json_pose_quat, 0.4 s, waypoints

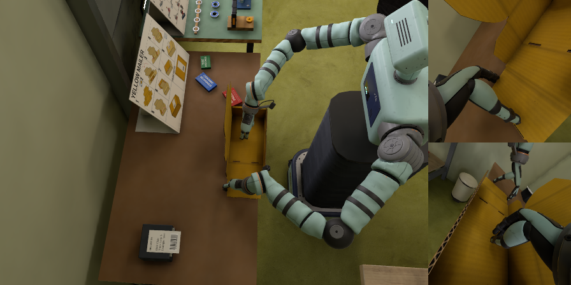R 514 26 853, 2 6 -100, 36 93 7, 3, tips 13 31 105, 18 48 105, 4 47 105. L 541 259 837, -10 3 -99, -97 23 10, 81, tips 13 10 103, 18 -90 104, 3 -90 105. Base. Camera 564 685 2183, 6 -42 -90, -100 -4 -4
{"right": {"position": [0.514, 0.026, 0.853], "rotation": [0.006, 0.186, 0.982, 0.034], "gripper": 0.003, "thumb": [0.013, 0.031, 0.105], "index": [0.018, 0.048, 0.105], "middle": [0.004, 0.047, 0.105]}, "left": {"position": [0.541, 0.259, 0.837], "rotation": [0.029, 0.617, -0.785, -0.043], "gripper": 0.081, "thumb": [0.013, 0.010, 0.103], "index": [0.018, -0.090, 0.104], "middle": [0.003, -0.090, 0.105]}, "base": [0.000, 0.000, 0.000]}

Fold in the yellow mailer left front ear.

{"right": {"position": [0.513, 0.026, 0.846], "rotation": [0.008, 0.188, 0.981, 0.035]}, "left": {"position": [0.535, 0.262, 0.863], "rotation": [0.032, 0.617, -0.785, -0.046], "thumb": [0.013, 0.011, 0.103], "index": [0.018, -0.089, 0.104], "middle": [0.003, -0.089, 0.106]}}
